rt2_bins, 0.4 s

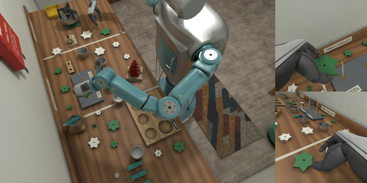R 396 -503 76, -23 39 -89, 85 52 0, 22, tips 15 21 125, 15 73 126, 6 44 74. L 657 57 188, 0 -41 -91, -100 0 0, 38, tips 15 -10 124, 15 -81 126, 6 -44 63. Base. Camera 620 596 1017, -21 -44 -87, -90 43 0

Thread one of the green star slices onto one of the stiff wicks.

0 121 139 120 128 128 128 177 128 123 128 128 134 128 128 128 128 128 116 125 128 128 128 195 128 128 128 128 128 128 128 128 128 128 128 128
